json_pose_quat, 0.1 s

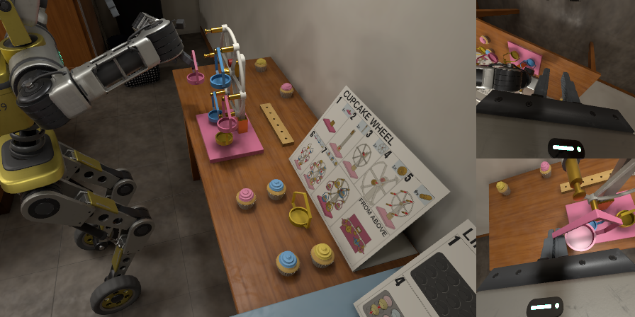R 512 35 210, 66 -17 -73, -25 -97 0, 2. L 318 202 372, 18 -29 -94, 18 95 -26, 24. Base. Camera 117 -960 768, 36 62 -70, 86 -50 0
{"right": {"position": [0.512, 0.035, 0.210], "rotation": [0.045, 0.923, -0.117, 0.362], "gripper": 0.002}, "left": {"position": [0.318, 0.202, 0.372], "rotation": [0.104, 0.077, 0.982, -0.140], "gripper": 0.024}, "base": [0.000, 0.000, 0.000]}

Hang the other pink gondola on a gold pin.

{"right": {"position": [0.518, 0.035, 0.210], "rotation": [0.044, 0.923, -0.116, 0.364], "gripper": 0.000}}
